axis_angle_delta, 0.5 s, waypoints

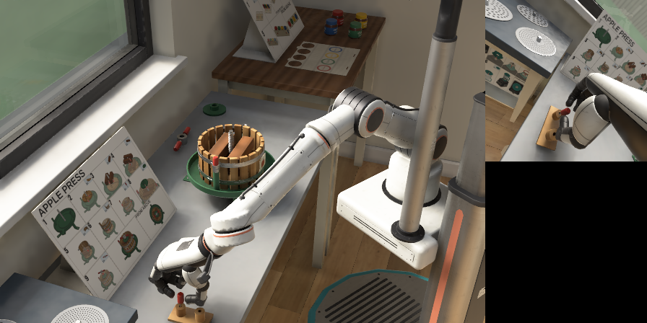R 115 768 49, 0 -1 -100, 88 48 0, 14, tips 24 41 155, 24 92 157, 9 62 105, -14 58 93, -30 55 84. Base. Camera -811 1271 1148, 67 -50 -56, -60 -80 0

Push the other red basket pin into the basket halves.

position: 0.0 0.0 0.0; rotation: 1.00 0.02 -0.08 0.1; gripper: 0.6; thumb: 0.0 0.6 0.0; index: 0.1 -0.7 -0.1; middle: 0.0 0.0 0.0; ring: 0.0 0.0 -0.1; little: 0.0 0.0 -0.1
base: 0.0 0.0 0.0
